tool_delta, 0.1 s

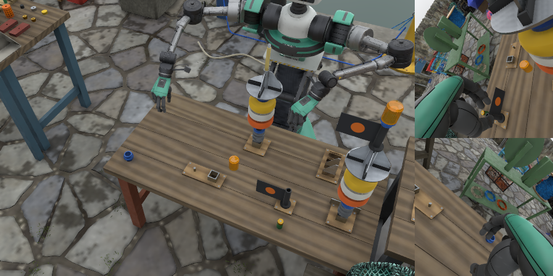R -217 1272 1310, 0 100 0, -36 0 -93, 54, tips 15 12 125, 24 81 125, 6 82 126, -10 40 66, -22 39 59. L 353 1189 1101, 4 98 -18, 94 2 34, 18, tips 15 -30 124, 24 -63 126, 6 -63 125, -10 -40 66, -21 -39 60. Base. Camera 1523, -1 76 65, 100 2 0

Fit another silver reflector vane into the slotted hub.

R500500500500500500501t500500500i500500500m500500500r500500499l501500499 L494542544495490482499t500500500i500500500m500500500r500500500l501500500 B500500500
